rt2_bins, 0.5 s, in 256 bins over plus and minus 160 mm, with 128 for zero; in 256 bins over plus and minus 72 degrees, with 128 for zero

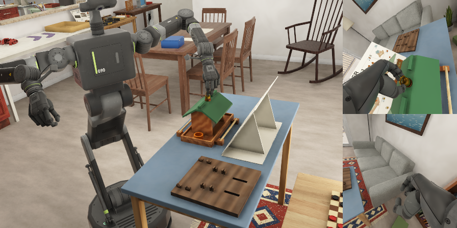R 428 -347 341, 22 35 -91, 92 -38 8, 11, tips 18 29 107, 18 65 108, 7 44 74, -10 40 66, -21 39 60. L 314 420 220, 0 0 -100, -93 37 0, 17, tips 15 -31 124, 24 -64 125, 6 -62 125, -10 -40 66, -21 -39 60. Base. Camera 1542 -494 860, -78 44 -44, 52 85 -8

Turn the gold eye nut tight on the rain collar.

0 128 128 128 128 128 128 225 128 128 128 128 128 128 128 128 128 128 128 128 128 128 128 130 126 128 128 128 48 255 129 119 125 127 131 127 128 133 126 128 128 125 128 128 126 128 128 128
